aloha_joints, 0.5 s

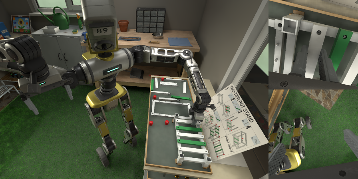R joints 20 128 15 117 -39 102 -149, 247 -319 474, 0 0 -100, 0 -100 0, 110. L joints 90 51 -114 80 94 -66 -106, 493 337 90, 0 0 -100, 72 -70 0, 21. Torso joints 440. Base. Camera 709 -291 844, -61 45 -66, 60 80 -1
[1.563, 0.894, -1.989, 1.397, 1.645, -1.153, -1.855, 0.19, 0.357, 2.242, 0.269, 2.045, -0.679, 1.778, -2.599, 1.00, 0.440, 0.000, 0.000, 0.000]

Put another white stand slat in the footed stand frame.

[1.536, 0.882, -1.991, 1.383, 1.629, -1.127, -1.849, 0.00, 0.355, 2.243, 0.270, 2.045, -0.679, 1.777, -2.600, 1.00, 0.440, 0.000, 0.000, 0.000]
